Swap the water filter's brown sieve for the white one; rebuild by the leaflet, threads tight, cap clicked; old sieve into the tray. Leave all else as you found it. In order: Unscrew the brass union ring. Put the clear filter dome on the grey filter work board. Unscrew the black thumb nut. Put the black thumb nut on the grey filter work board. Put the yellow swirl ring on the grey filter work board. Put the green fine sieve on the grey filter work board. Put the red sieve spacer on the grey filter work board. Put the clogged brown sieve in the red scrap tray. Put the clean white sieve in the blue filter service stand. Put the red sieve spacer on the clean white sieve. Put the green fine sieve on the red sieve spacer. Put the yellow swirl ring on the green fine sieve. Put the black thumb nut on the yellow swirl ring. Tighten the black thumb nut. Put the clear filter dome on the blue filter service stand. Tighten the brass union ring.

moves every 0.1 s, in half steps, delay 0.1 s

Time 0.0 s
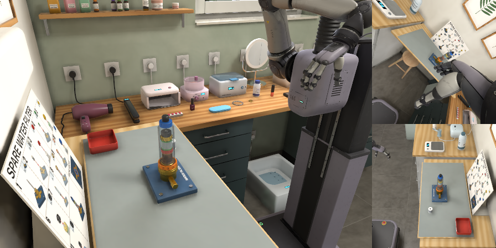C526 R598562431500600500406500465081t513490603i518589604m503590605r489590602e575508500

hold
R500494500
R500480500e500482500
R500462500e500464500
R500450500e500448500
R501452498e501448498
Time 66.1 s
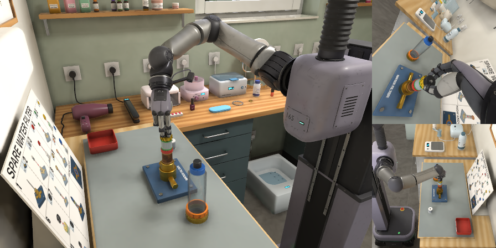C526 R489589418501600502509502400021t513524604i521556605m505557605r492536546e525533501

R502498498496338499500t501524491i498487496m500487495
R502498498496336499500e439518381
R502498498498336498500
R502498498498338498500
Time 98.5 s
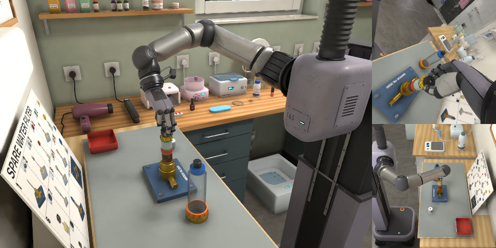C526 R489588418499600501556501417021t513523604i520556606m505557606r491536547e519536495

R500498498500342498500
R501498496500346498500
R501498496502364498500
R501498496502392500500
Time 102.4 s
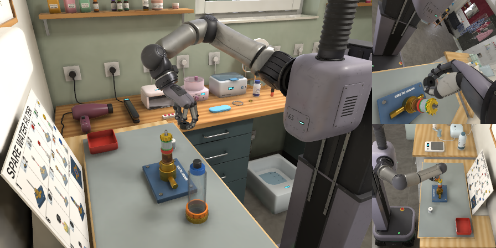C526 R503588425499600501576501435021t511521604i520554605m505556605r491536547e522532496

R545604514498574498500
R539614511498562498500e529552556
R531624508498550500500e515552536
R524630505500538500500
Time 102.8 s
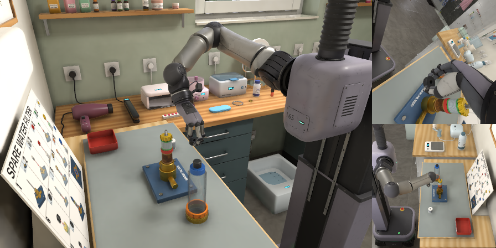C526 R509605427500600501545501411021t512521604i520555605m505556605r491536547e528539509

R518622504500524500500
R512606502500514500500
R506580501
R502556500
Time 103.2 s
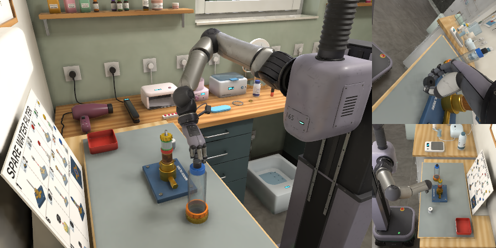C526 R512624428500600500531500405021t512522604i520555605m505556605r491536547e526545509

R502534500
R502520498
R502510498
hold
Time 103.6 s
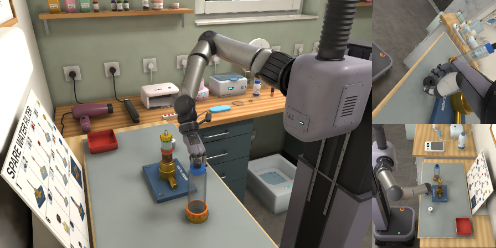C526 R512629428500600500531500405021t512522604i520555605m505556605r491536547e525546508

hold
R500500498
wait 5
R500500500
hold
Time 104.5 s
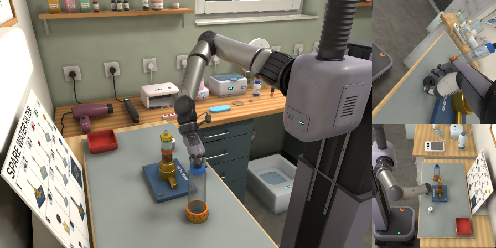C526 R512629428500600500531500405021t512522604i520555605m505556605r491536547e525546507

hold
Rt504521493
hold
hold
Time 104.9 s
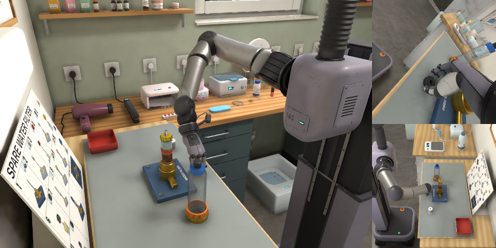C526 R512629428500600500531500405021t512522604i520555605m505556605r491536547e525546508

Rt501511497i499495498m500495498
Rt499500500i500499500m500500501
Rt499498500i500501500m500502500
Rt499497500i500502500m500503500
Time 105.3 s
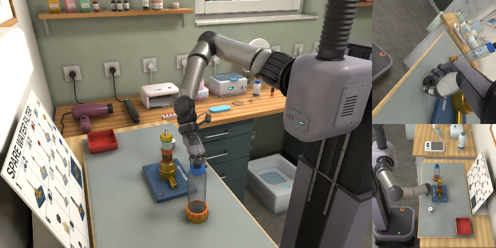C526 R512629428500600500531500405023t513520605i520556605m505557606r491536547e525547508

Rt499497500i500504500m500504500
Rt499493500i500509500m500508500r500499502
Rt500486500i500516500m500515500r500499504
Rr500498505
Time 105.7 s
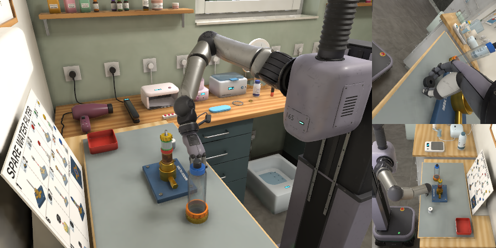C526 R512630428500600500531500405035t512515605i520562606m505563606r491535548e525547508

Rt501492500r500499505
Rr500499504
Rr500500503
hold
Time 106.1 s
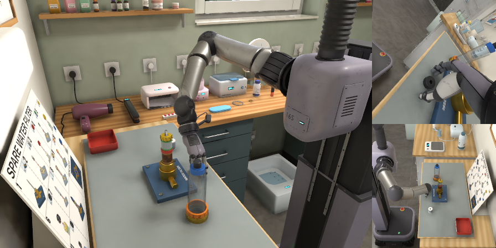C526 R512630428500600500531500405056t513505605i520573605m506574606r491534554e525547508

R502496498
hold
R502486498
R500472498
R500446498
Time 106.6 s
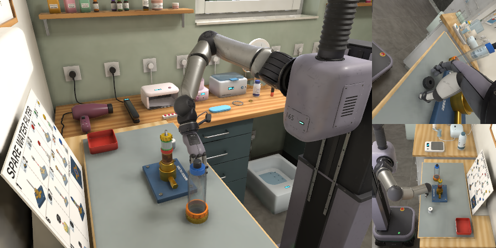C526 R512628428500600500531500405056t513505605i520573605m506574606r491534555e525546508

R498416498
R497390496
R491374493
R483366490
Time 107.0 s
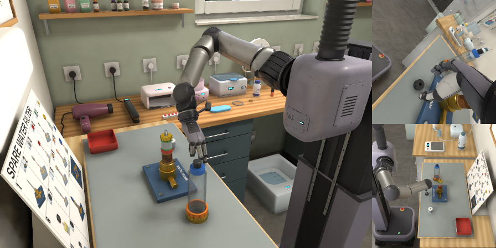C526 R511616428500600500531500405056t513505605i520573605m506574606r491534555e528544511

R474364484
R460366481e502462486
R447372473
R430388465
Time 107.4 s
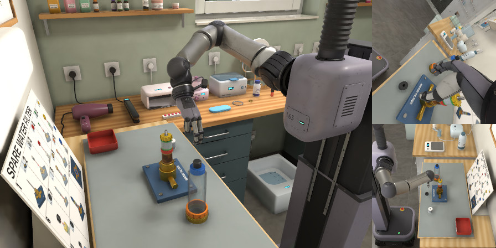C526 R507596426500600500531500405056t513505605i520573605m505574606r491534555e531538511

R413408456
R411440454
R421476459
R443500470
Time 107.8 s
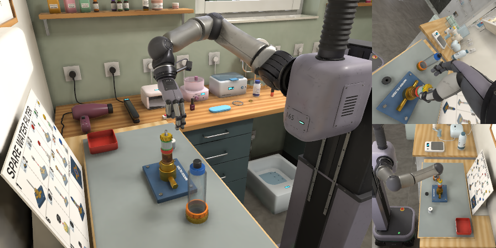C526 R494582420500600501531501405056t513505605i520573605m506574606r491534555e527531502

hold
hold
hold
hold
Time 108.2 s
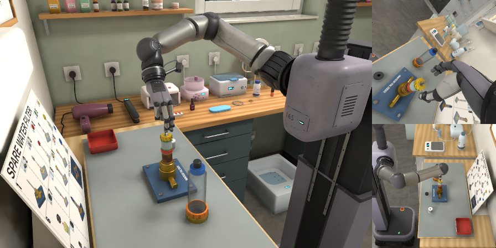C526 R488583418500600500531500405056t513505605i520573605m506574606r491534555e523530496

hold
R502522498t500504500i500495500m500495500
R502542498
R502556498t500504500i500495500m500495500
R502554498t500504500i500495500m500495500
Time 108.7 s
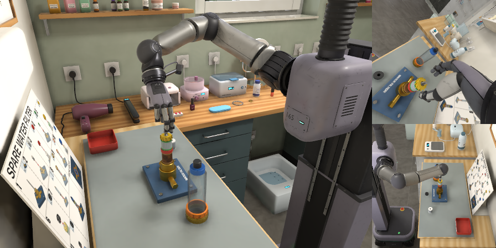C526 R488585417500600500531500405050t513507605i520570605m505571606r491534555e523531496

R502538498t500504500i500495500m500494500
Rt500504500i500495500m500494500
Rt500504500i500495500m500494500
Rt500504500i500495500m500494500
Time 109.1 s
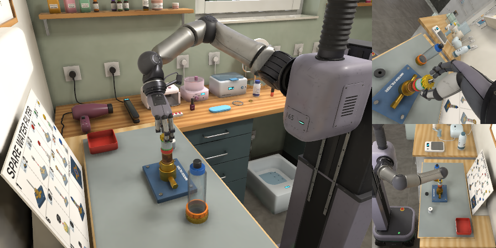C526 R488592417500600500531500405040t513512605i520564605m505564606r491534555e522533496

Rt500504500i500495500m500494500
Rt500505500i500495500m500494500
Rt500505500i500495500m500499499
R500498500t500502500i500499500m500497499
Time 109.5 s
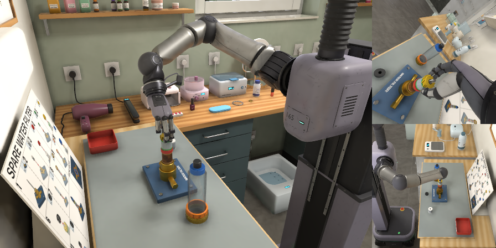C526 R488593417500600500531500405031t513515605i520559606m505559606r491534555e521533496

R500488500t500507499i499497499m500496498r500500499
R500472500t500510498i499496499m500493498r500500497
R502450498t500507498i499496499m500494498
R506434503
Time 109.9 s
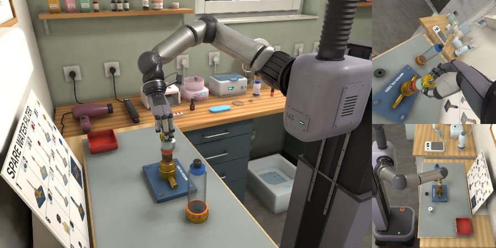C526 R488592417500600500531500405030t513517605i520559606m506559606r491534554e522532496

R519436527t500506499r500500498
R537454555r500500498
R554492584m499496499r500500498
R564530599t501508499r500500498e561566603
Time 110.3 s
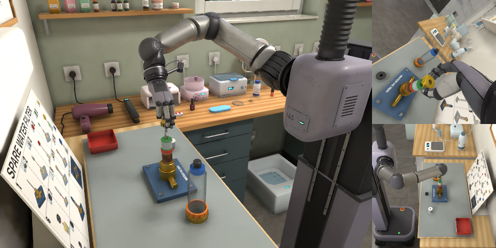C526 R491582422500600500531500405030t513516604i520558605m506558605r491534551e527531503

R564570595t501510498m500495498r500501498
R559598585500500500500t501511498i500496499r500501498
R550620567m500494498r500501498
R539632554
